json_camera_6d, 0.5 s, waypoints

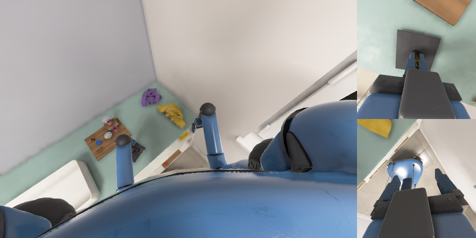R 147 66 806, 0 50 87, 97 -21 12, 94. L -325 208 844, -15 41 90, 51 -75 43, 11. Base. Camera 889, 0 -50 -87
{"right": {"position": [0.147, 0.066, 0.806], "rotation": [-0.241, -0.842, 0.483, 0.971, -0.209, 0.120], "gripper": 0.094}, "left": {"position": [-0.325, 0.208, 0.844], "rotation": [-0.848, -0.521, 0.097, 0.508, -0.748, 0.426], "gripper": 0.011}, "base": [0.000, 0.000, 0.000]}

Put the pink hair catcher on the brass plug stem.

{"right": {"position": [0.146, 0.065, 0.806], "rotation": [-0.241, -0.842, 0.483, 0.971, -0.209, 0.120], "gripper": 0.094}, "left": {"position": [-0.325, 0.209, 0.846], "rotation": [-0.848, -0.520, 0.101, 0.510, -0.749, 0.424], "gripper": 0.025}, "base": [0.000, 0.000, -0.001]}
